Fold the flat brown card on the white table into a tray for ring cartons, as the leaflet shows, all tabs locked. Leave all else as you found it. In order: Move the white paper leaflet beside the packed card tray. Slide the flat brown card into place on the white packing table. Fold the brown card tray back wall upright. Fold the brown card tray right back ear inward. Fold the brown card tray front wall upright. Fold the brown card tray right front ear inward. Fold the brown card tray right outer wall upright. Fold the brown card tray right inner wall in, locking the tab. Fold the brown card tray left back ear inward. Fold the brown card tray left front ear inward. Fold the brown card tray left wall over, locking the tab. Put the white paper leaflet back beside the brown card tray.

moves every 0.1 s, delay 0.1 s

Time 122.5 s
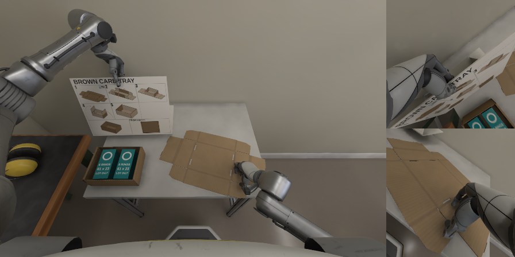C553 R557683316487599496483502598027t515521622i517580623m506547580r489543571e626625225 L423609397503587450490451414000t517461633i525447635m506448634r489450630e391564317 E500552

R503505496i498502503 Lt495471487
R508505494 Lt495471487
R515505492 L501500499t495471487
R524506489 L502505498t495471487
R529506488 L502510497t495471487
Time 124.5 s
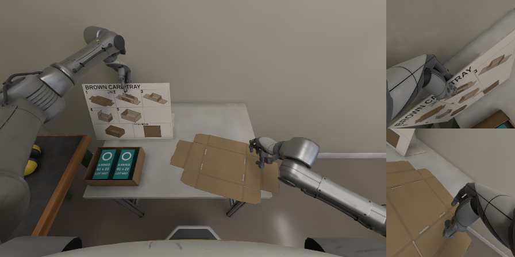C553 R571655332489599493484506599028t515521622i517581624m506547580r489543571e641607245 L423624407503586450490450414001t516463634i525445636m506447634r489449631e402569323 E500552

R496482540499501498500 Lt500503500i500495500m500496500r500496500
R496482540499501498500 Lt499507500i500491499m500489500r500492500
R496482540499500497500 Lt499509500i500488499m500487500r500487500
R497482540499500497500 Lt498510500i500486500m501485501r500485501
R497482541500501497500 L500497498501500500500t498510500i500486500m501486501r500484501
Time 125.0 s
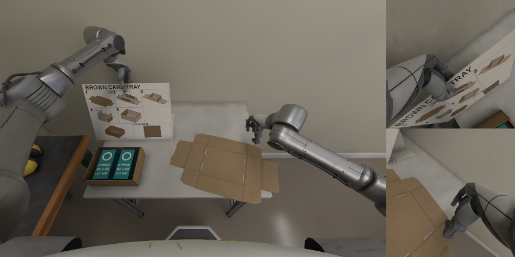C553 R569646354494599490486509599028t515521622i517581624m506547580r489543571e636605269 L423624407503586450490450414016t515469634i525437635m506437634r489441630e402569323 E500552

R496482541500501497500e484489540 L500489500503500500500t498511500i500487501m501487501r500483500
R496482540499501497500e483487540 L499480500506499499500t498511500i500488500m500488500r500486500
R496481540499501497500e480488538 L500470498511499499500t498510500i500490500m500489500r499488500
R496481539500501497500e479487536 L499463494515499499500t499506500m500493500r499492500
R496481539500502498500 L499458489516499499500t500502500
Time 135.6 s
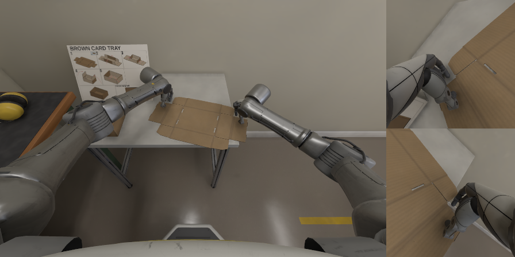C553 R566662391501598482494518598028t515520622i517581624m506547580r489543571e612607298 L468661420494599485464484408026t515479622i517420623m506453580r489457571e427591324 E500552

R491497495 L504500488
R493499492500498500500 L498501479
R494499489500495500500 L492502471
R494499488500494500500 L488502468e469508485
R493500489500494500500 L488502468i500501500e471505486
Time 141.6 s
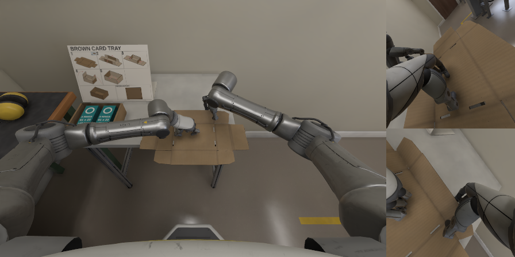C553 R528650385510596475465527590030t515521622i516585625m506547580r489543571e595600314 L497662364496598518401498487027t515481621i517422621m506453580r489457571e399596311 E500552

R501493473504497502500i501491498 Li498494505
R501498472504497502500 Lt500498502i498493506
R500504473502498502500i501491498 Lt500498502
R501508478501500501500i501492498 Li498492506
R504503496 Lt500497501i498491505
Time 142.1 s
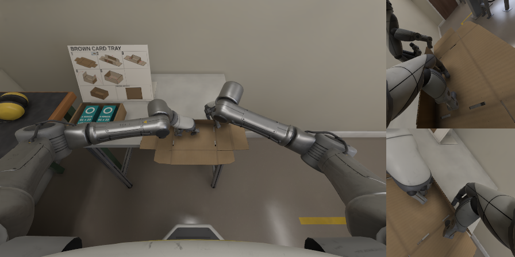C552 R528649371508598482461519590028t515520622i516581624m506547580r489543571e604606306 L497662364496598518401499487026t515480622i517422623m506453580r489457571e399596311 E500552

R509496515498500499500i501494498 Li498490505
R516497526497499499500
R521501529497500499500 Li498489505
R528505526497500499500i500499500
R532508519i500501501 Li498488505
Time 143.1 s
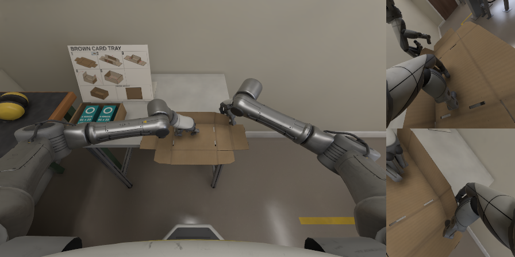C552 R547651376508598481461521590027t515520622i517580624m506547580r489543571e614602302 L497662364497598518401499488026t515479623i517422623m506453580r489457571e399596311 E500552

R472496474506500503500 Lt501497500i498485505
R466499486506500502500
R467500493506499503500
R485500487509499504500 Li497484505
R505497475513500506500 L498515498499499503500
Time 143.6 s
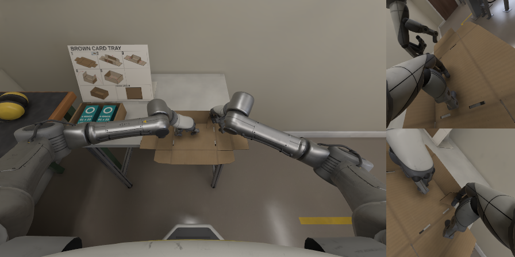C552 R533649367503600493460507591027t515521622i517580623m506547580r489543571e613609297 L497661364497598518401499488025t515479622i517421623m506453580r489457571e399596311 E500552

R509495462514500507500 L499515498t500498500
R502494455514500507500i500501500 Lt500499500i497484505
R492497453515501506500
R485501453515502506500
R482511454514501506500e491530439 Lt500501500i497483504
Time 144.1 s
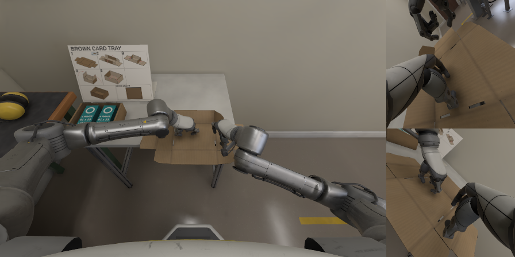C552 R531646346491597521462477590028t515521622i517581623m506547580r489543571e620621273 L497662364497598518401499487024t515478622i517421623m506453580r489457571e399596311 E500552

R483522455512500506500e488526435 Li497482504
R483532460510500505500e484523437
R483536468507500503500
R489525482504500502500 Lt500502500
hold
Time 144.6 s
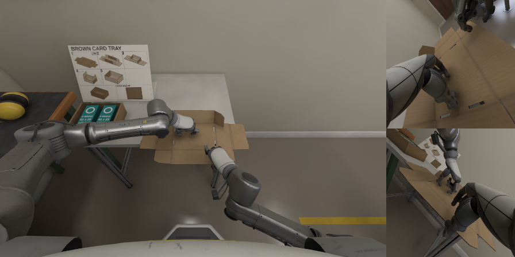C552 R522659327484591538465458584028t515521622i517581623m506547580r489543571e612635241 L497662365497598518401499487024t515477622i517420622m506453580r489457571e399596312 E500552

R500502500500499500500
Lt500502501
hold
R501500500
hold
R501500501 Lt499502501
R501501501
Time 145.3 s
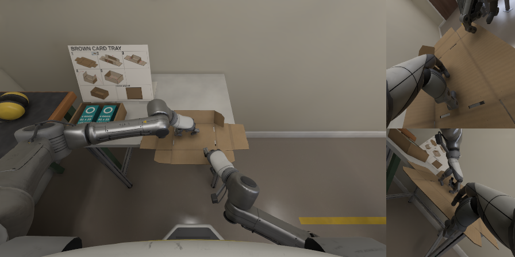C552 R522660326484591539465458584028t515521622i517581623m506547580r489543571e611636238 L497662365497598518401499487025t515479622i517420622m506453580r489457571e399596312 E500552

Lt499503501
hold
hold
R498508506501500501500
R495514512 Lt499503502
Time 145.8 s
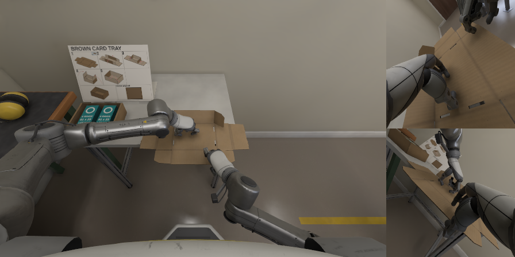C552 R522661327484590539465457583028t515521622i517581623m506547580r489543571e611636238 L497662365497598518401499487025t515479622i517420622m506453580r489457571e399596312 E500552

R495509519501501500500
R495498523
R497487517498501500500 Lt499504502
R499478508496502499500e502496523
R500474507496501498500e503494527
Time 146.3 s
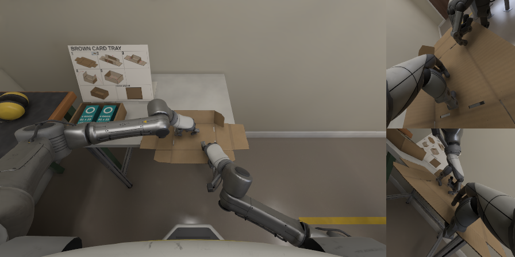C552 R519661336484591539467458584029t514519623i517581623m506547580r489543571e607638245 L497662364496598517401499487025t515478622i517420622m506453580r489457571e399596312 E500552

R500474511496500498500t501503499e502494531
R501477516495500500500e501493532
R502480520494501501500t501505498 Lt499505501i498483505
R502485523494501502500t501506498
R501489526495501503500t501507498
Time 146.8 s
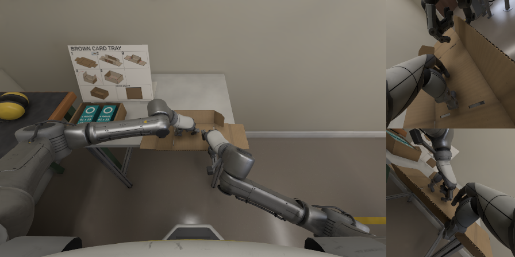C552 R520649343484594531468465588031t514517623i517581623m506547580r489543571e608634259 L497662365496598518401499487025t515479622i517420622m506453580r489457571e399596311 E500552

R501494527496501503500
R502499526497501503500t501507498
R502505526498500504500t501508499
R503509523499501505500e501496508
R510502505501502508500t501507500e508500488
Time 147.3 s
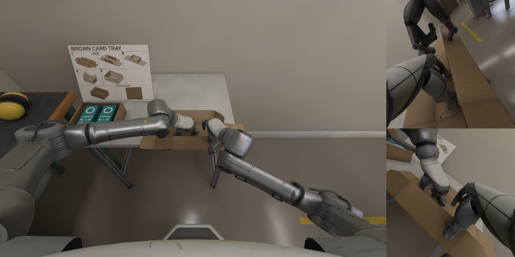C552 R520649356478594525471469590028t515520621i517581623m506547580r489543571e607631270 L497662365496598518401499487026t515479622i517420622m506453580r489457571e399596312 E500552

R518494485504503511500
R524495474507502512500
R527499471507502512500
R530504474507503513500t500499500
R532507479508504513500t500498500
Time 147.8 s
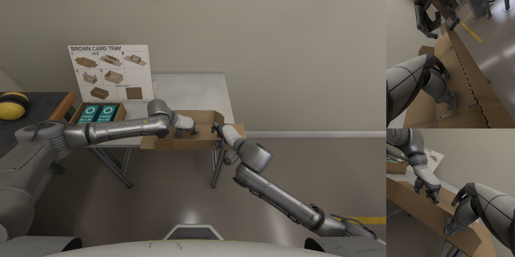C552 R529646347461585535482456588023t516526621i517581623m506547580r489543571e614633251 L496662365497598518401499487026t515480622i517420622m506453580r489457571e399596311 E500552

R535511490507504511500t500497501 Lt499504502
R533512502506504510500t499497501
R518503517506504508500t499497501
R500492527505504506500
R483489528503504503500t500499500
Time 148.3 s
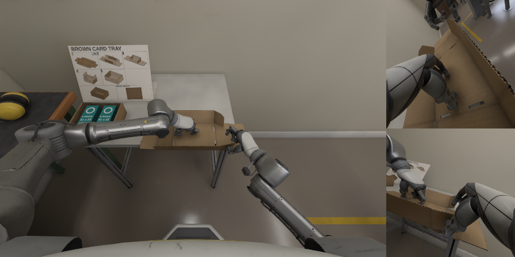C552 R542648349450572548497444583028t515520622i517581623m506547580r489543571e612635228 L496662365496598518401498487026t515480622i517420622m506453580r489457571e399596312 E500552

R473491522e475513525
R467494512500502500500e474512520
R470498504t500502499e472512508
R494502499500504500500e481508493
R522505496500508500500t500502500
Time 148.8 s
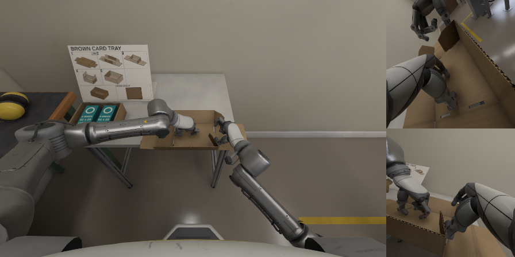C552 R529645356450571551502443582028t515520622i517581623m506547580r489543571e599642238 L496662365496598518401498487026t515480622i517420622m506453580r489457571e399596312 E500552

R539507492498511500500
R542508489496513500500 L499514498t499505501i498481504
R531508491497510500500 L499508499t498510504i498477506
R519507493498506500500 L499501499t496518507i499474508
R513506495499504500500t500499500 L500491499500497500500t496518507i500472509
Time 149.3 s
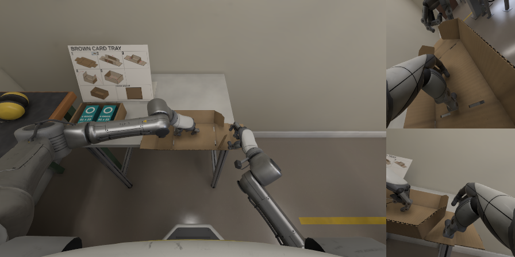C552 R547648352460573556516446583027t515521622i517581623m506547580r489543571e596642225 L496661364496598517401498487034t514485625i516416625m506453580r489457571e399596312 E500552

R512504495499504500500 L502483500500494498500t497511507i502480508
R511504494499504500500 L510471503503489496500t499504505i503492504
R511503493499504500500 L516465506505485495500t499504503i500503503
R511504493499504500500 L512471509505484495500t499504501i499502501
R511504494499504500500 L505480512504484494500t499508499i499499500
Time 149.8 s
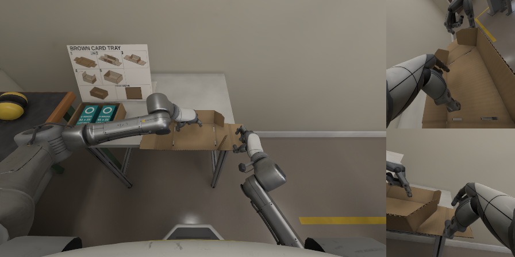C553 R553651349464574557523448582028t515521622i517581623m506547580r489543571e594642218 L501648366499598521405506469062t510501634i517392635m506453580r489457571e399597309 E500552

R511505496499504500500 L500488514503484494500t499508499i500495499
R511506496499504500500 L499493514504484494500i500496499
R510506495499503501500e498499494 L500496514505484494500
R510506495499503501500e499499495 L500497514505483495500
R511507495498504500500e497500495 L500497513505483495500
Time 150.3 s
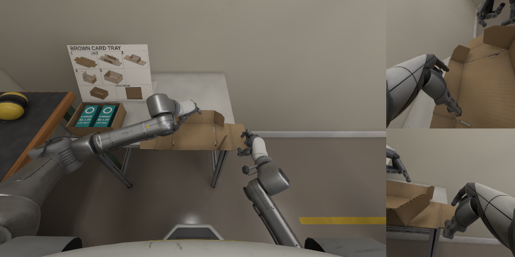C553 R559654347467575557528450582028t515521622i517581623m506547580r489543571e591642214 L501643375503596527420518443073t509510633i517388634m506453580r489457571e403608304 E500552

R510507496498504500500e495500495 L499497512505484496500
R509507496499504500500e495500496 L499498512505484496500
R510507496499504501500e495501496 L499499512505484496500
R510507497498504501500e494502497 L499501511505484497500
R509507498498504501500 L499502509505485498500
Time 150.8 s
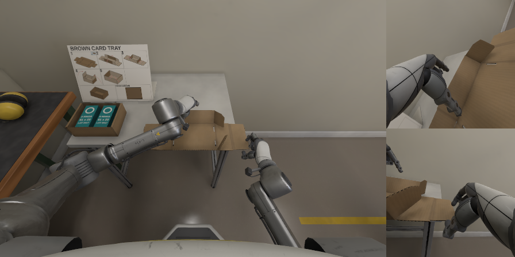C553 R565658345470576557535453581028t515521622i517581623m506547580r489543571e589642211 L501641382502594535442529424073t509510633i517388634m506453580r489457571e413619298 E500552

R509508498498504500500 L500505508504486499500
R509508499499504500500 L500510507503487499500e520511495
R509508500499505501500 L500518504502492500500
R508508500499504501500 L500525501
R505505499499502500500 L499525499
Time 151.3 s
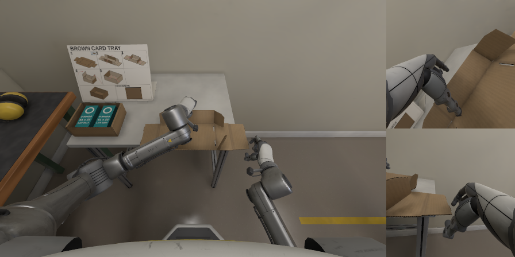C553 R570663345473577557542456579028t515521622i517581623m506547580r489543571e585643209 L500648387496592539459534415073t509510633i517388634m506453580r489457571e422626295 E500552

L499521498
L500517499
L500514499
L499515499
hold
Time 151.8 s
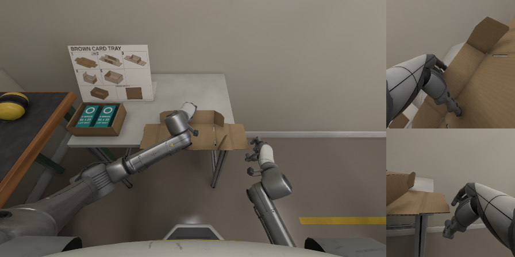C552 R571664345474578557543456579028t515521622i517581623m506547580r489543571e584643210 L500655387494592538458533415073t509510633i517388634m506453580r489457571e424628293 E500552

hold
L498513499
Lt500501500
hold
R499498500
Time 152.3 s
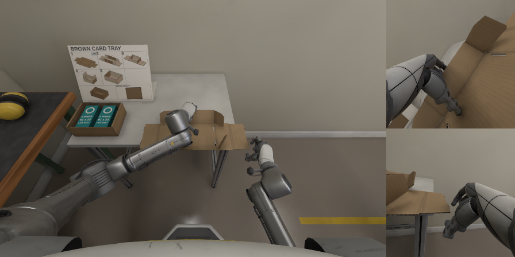C552 R571664345474578557543456579028t515521622i517581623m506547580r489543571e584643211 L500655387493593536457530415072t509509633i517388634m506453580r489457571e424627294 E500552

R498498500 Lt500502499
hold
Lt500503499
hold
hold
R499502511
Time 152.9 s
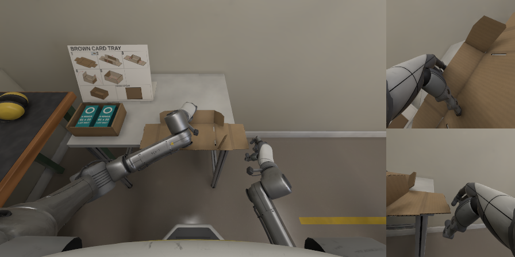C552 R571663345474578557543456579028t515521622i517581623m506547580r489543571e584643210 L500655387494593536457530415072t509509633i517388634m506453580r489457571e424627294 E500552

R499503521 Lt500504499
R499502523
R499497519
R498483510 Lt500504498
R497469503e515497510
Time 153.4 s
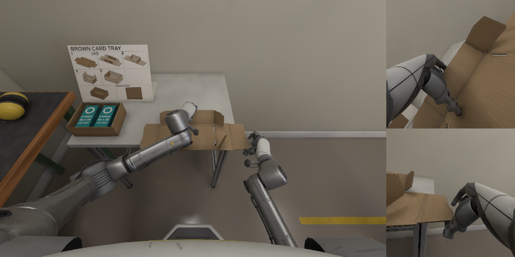C552 R570664354474578557543456579028t515520622i517581623m506547580r489543571e584645219 L500655387493593536457530415073t509510633i517388634m506453580r489457571e424627294 E500552

R493461500498501501500e518497513
R488457500496500502500
R479458500495499503500t500501500
R473463500493499505500 Lt500503500
R471473500492499506500
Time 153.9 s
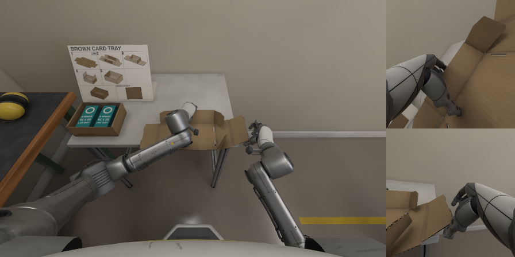C552 R565644355471579554544461581028t515520622i517581623m506547580r489543571e591644228 L500655387493593536457530415073t509510632i517388634m506453580r489457571e424627294 E500552

R471485498492499506500
R476504491493499506500e488503503
R479522483495500505500e487503481
R477532475501502502500e478503460
R473533472506503499500e480501453
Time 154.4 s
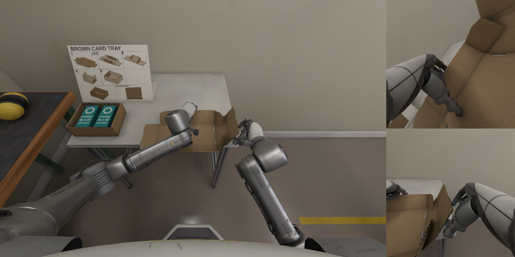C552 R551642350462582544547476585027t515522622i517581623m506547580r489543571e585646232 L500655387493593536457530415073t509510633i517388634m506453580r489457571e424627294 E500552

R468524477509503497500e485499464
R465516484509503497500i500499500e488499479
R468508492508502497500t500499500e493500493
R474504499507500497500e499501504 L498512499504500497500
R482499504506499497500i500498500e503501510 L500511496506506497500
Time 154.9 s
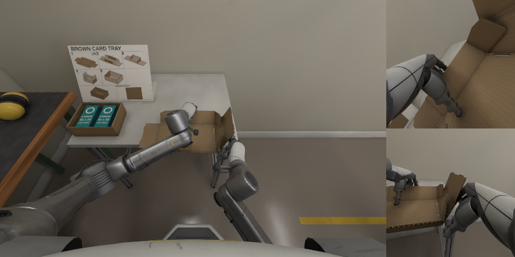C552 R536652341469576556550463578027t515521622i516582623m506547580r489543571e577646217 L501655387493593536457530415074t509511633i517388634m506453580r489457571e424627294 E500552

R489494508505499497500e504501514 L503510494508512496500t500499500
R494491511505500497500e502501514 L503509493508515495500t501496501
R495490513506500497500 L503510492508516494500t501494502
R495489514506499496500t501506500 L503510492508515493500t501493502
R495488514505498496500t502509500 L504511491507515493500t501493502
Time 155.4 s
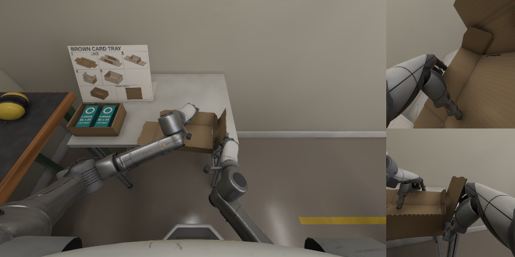C552 R531650344473572563547452574034t514514622i517580624m506547580r489543571e579646222 L502654385502590543439535429078t508515631i516388634m506453580r489457571e414623295 E500552

R495489513506496496500t502513500 L504512491506516493500t501493502
R494490512506493496500t503517499e505500509 L504513492505515493500t501492503i502503502
R494494509504495498500t502513500i501497499m500500499e500501505 L504514494504509493500i503505502
Rt502515499i501493498m500500497r500500498 Lt501492502i505507503
Rt502514499r500500497 Li506508503
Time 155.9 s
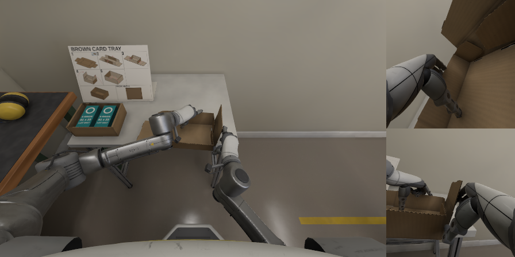C552 R531646348473570566536444574039t513510623i516581624m506547580r489543571e583646226 L503653382516587547424541449078t508513632i512383632m506453580r489457571e404616298 E500552

Rt502515499m500500497r500500497 Lt501491503i507508504
Rt502515499m500500497r500500497 Lt501489503i507509504
R496499504t502515499m500500497r500501497 Li507509504
R497502498499504504500t502515499m500500497 L502516498499499495500t502488503i507509504
R498507490495508506500t502515499r500501498 L501516499499497495500
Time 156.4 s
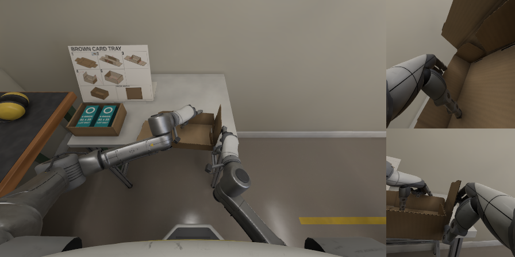C552 R531646348473570566536443574038t513509623i517578623m507547575r489544567e583646226 L504653382517586548425543450078t508513632i514385633m506453580r489457571e404617297 E500552

R497509486494510506500t501512499i500499500m500500498e483501488 Lt502487504i506510504
R495509485494510505500t501509499i500498500r500500498e490501494 Lt502487503
R493509488494509506500t500503499i500501500m500500498r500501498e491501500 Lt501488503i504513505
R491507492494508506500i500502500e492502505 Li504514505
R491503500498506503500t499497501m501500500r500500501e496502512 L502515499500500497500t502489503i503514505
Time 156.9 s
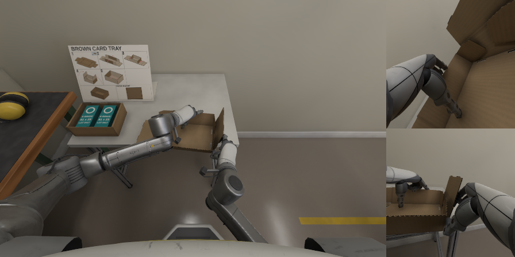C552 R530651341475574563552455573019t516526621i517575623m507548572r489545564e577646221 L504653382518586547427544447078t508513632i518384633m506453580r489457571e405619296 E500552

R492498508501502499500i500502501m500500502r500499502e502502517 Li502514504
R494495512503500497500t499496502m500500503r500499503e507501522 L503515499501501497500t502490502i502515504
R495493514505500496500t499498502i500497501m500500503r500499503e506501521 L503515498501503498500t501491502i501514504
R495491516506500495500t500502501m500500503e500501519 L503515497501504497500t501491502
R494491517505499495500m500500503r500500502 L502514496500505496500t501494501
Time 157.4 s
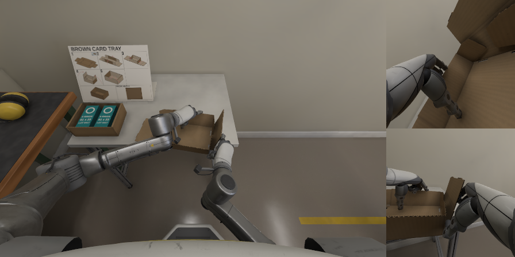C552 R527649342479572566554453570029t514518621i517578623m507547574r489544566e580647229 L504653382518586547425543449076t509512632i516387634m506453580r489457571e404617297 E500552

R494492516505496495500r500500502e498501511 L502515495500506497500
R494494515506494495500m500500502e503500510 L503516495499506498500
R495497511504495497500t502511500 Li507514504
hold
R498500508502501500500r500500501 Li508513504
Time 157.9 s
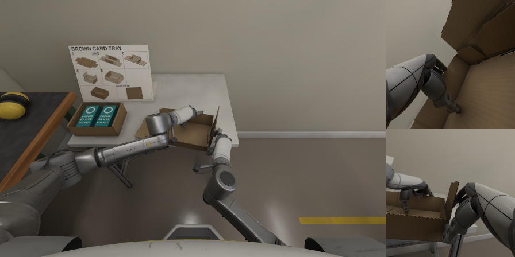C552 R526646346479570568544444570035t513510622i517575624m507547578r489544569e583646233 L505652382524585547423546457068t510505633i513388634m506453580r489457571e402615298 E500552

Rm500500501 Lt500500501
R498498507 L502515497499500499500i505508502
Li505507502
Lt500501500
Ri500501500 Lt500501499i504506502
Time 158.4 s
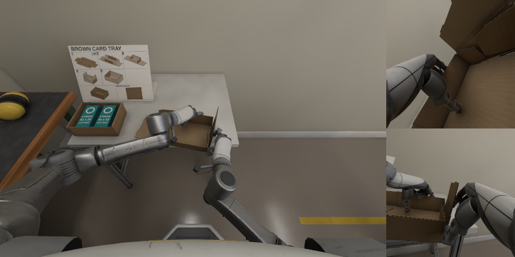C552 R526646347480570569543443570037t513508622i517574624m507547579r489544570e583646233 L505653381523586546422544456066t510505634i517392635m506453580r489457571e402614299 E500552

hold
Li504508502
hold
Li503510502
hold
Li503509502
L501514497i503509502
hold
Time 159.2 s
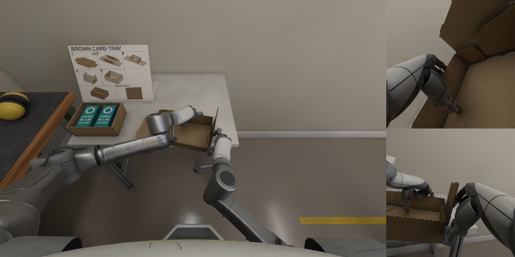C552 R525646347480570569543443570038t513507622i517575623m507547579r489544570e583646233 L505653381523586546421544457065t510505633i517394635m506453580r489457571e402613299 E500552

Li502509502
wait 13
Li502509502
hold
hold
hold
hold
hold
hold
R498499505501501501500 L501514497499499497500
R499505499498498503500 L501514499498495497500
R499511492495495505500 L500514501498492498500
R499514486493495505500 L500514501498492499500i502508502
R498514484492496505500t501506500 L499514501498493499500
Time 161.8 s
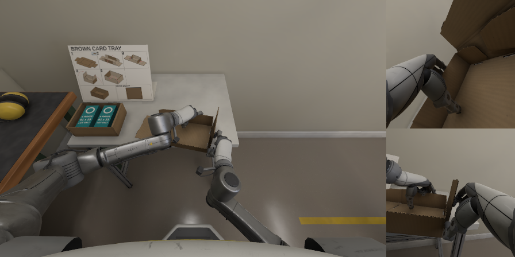C552 R525648344473572564541449575028t515520622i517580624m507547579r489544570e585646231 L505653382520587546424543451066t509506633i517394635m506453581r489457571e404615298 E500552

R496512486494500504500t500499500i500502499m500500501r500499501 Lm501500499
R495509489495506502500i500505499 Lm501501499
R493506494498512501500t500499500e473505492 Lt500499501
R494503498500510500500i500502500e479503498 Li501509502
R497501500501504500500
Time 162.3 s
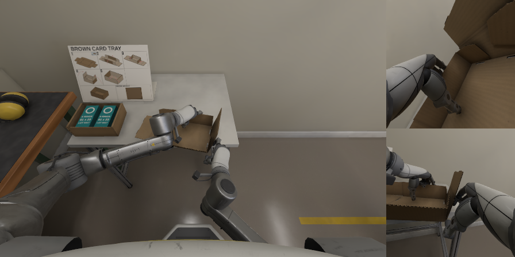C552 R523654337474575560551457575028t515521622i517583623m507547580r489543571e580646224 L505653382517587546426542448066t509506633i517394635m507453580r489457571e406617297 E500552

L499514499
R500501500500500500500i500498500 Lt500500499i500509502m500501499
hold
R500500500 L500500500500500500500
Ri500497500 Lt500499501i501508502
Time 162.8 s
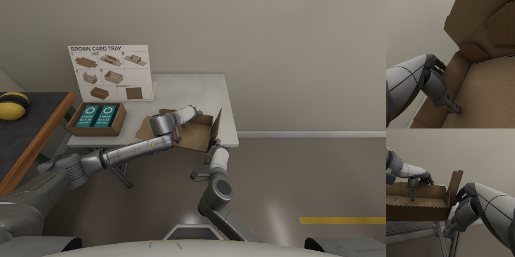C552 R522655337475575561552457574028t515521622i516583623m507547580r489543571e578646224 L505653382517587546426542448066t509506633i516394636m507453580r489457571e406617297 E500552

R500499500 Lt499502501
Ri500499500 Li500495499m500500501
Lt499505499i499492498m500499501
Ri500501500 Lt499505498i499489497
Lt499506498i499491498
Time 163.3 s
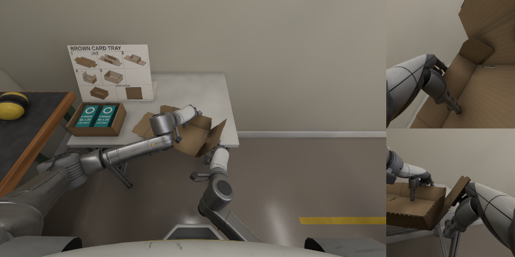C553 R522654337475575561552457574027t515521622i517580623m507547580r489543571e578646223 L505653382517587546425541448066t509507634i517395636m507453580r489457571e406617297 E500552

L500505499500500499500
L499511498500499497500t499505498
R499500499500502500500 L499514497
R498501498501504500500e496501503 L499515497t499505498
R497502499502508500500e494502509 Lt499506498
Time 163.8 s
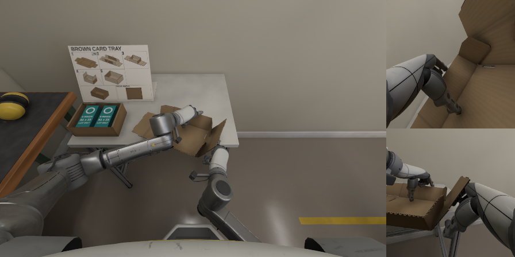C552 R522654337476575562553457573027t515521622i517581623m507547580r489543571e578647224 L505654382516587546425541448070t509507633i516388634m507453580r489457571e406618297 E500552

R496502502502512500500e487504514
R495501503502515499500e481504518 L501514499500499495500t499506498
R494500503502516498500e475503516 Lt499504499
R496500502501512499500e477502509 Lt500503499
R498499501500506499500 Lt500501500i501500500
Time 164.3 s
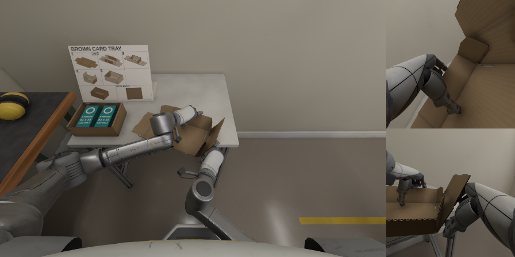C552 R520655338493572569568453556027t515521622i517581623m507547580r489543571e570648230 L504654382515588545425540447069t509506633i516387634m507453580r489457571e405616298 E500552

Lt500501500
R501500501 L502513499t500501500
hold
Li501501500
hold
R501501500 Li501502501
hold
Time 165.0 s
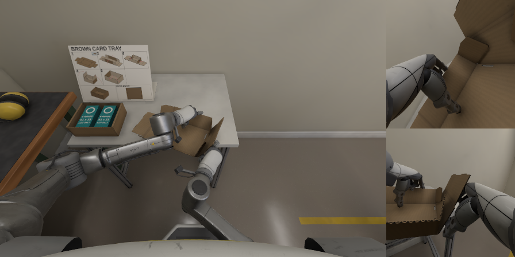C552 R521655338495572569569453554027t515521622i517581623m507547580r489543571e567648231 L504654382515588545425540447069t510505633i516387634m507453580r489457571e406616298 E500552

hold
R501500501
hold
Li500502501
hold
hold
Li500502501
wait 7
Li501503501
hold
hold
hold
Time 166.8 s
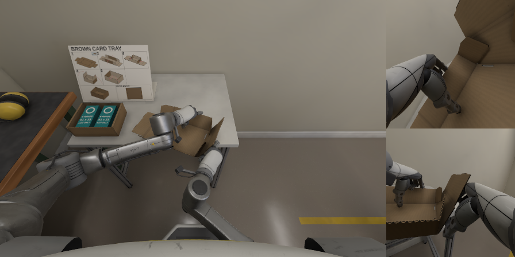C552 R521655338495572569569453554027t515521622i517581623m507547580r489543571e567648231 L504654382516588545425540447069t510505633i516388634m507453580r489457571e406616298 E500552

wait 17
R510501489499493502500
R520501478497487503500
R526502471496484503500
R525504472497485503500e558484475 L502511499
R515503482498491502500e539488486 L502500499i501502500
